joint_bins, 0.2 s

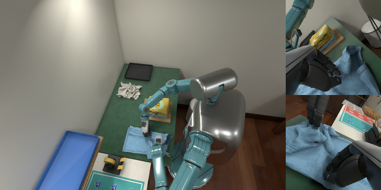R joints 71 1 -87 64 98 -60 -36, 404 111 20, -27 -6 -96, -9 100 -4, 4, tips 15 36 124, 21 55 125, 4 56 124. L joints 18 74 -43 141 65 -41 -15, 294 177 73, 4 -10 -99, -33 94 -11, 0, tips 15 -40 124, 22 -54 125, 4 -54 124. Torso joints 283. Base. Camera 168 592 1195, 30 -54 -78, -90 -42 -5

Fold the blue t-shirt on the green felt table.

128 128 128 128 128 128 128 13 128 128 128 128 128 128 128 128 128 132 120 125 123 131 123 121 0 128 128 128 128 128 128 128 128 128 128 128 128 128
